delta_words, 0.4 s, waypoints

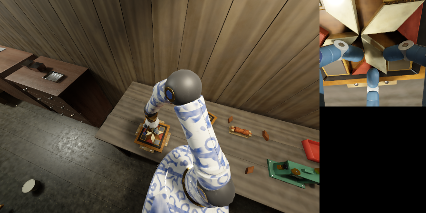R -47 757 320, 0 100 0, -56 0 83, 30, tips 0 -22 132, 20 12 132, -20 12 132. Base. Camera 1583, 0 83 56, 100 0 0

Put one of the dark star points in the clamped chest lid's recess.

R up 3 open 5t500496501i501501500m499501500
